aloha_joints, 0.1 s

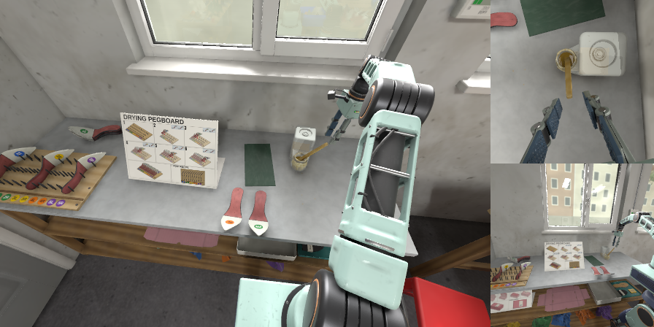R joints 17 60 0 46 8 77 63, 671 -153 201, -2 15 -99, 99 14 0, 44. Torso joints 403. Base. Head 6 49. Camera -2 143 756, 66 7 -75, 10 -99 0
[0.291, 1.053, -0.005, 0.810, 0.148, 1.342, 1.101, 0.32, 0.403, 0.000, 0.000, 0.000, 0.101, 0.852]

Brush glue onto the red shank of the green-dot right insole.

[0.277, 1.036, -0.016, 0.869, 0.160, 1.299, 1.163, 0.27, 0.403, 0.000, 0.000, 0.000, 0.098, 0.850]
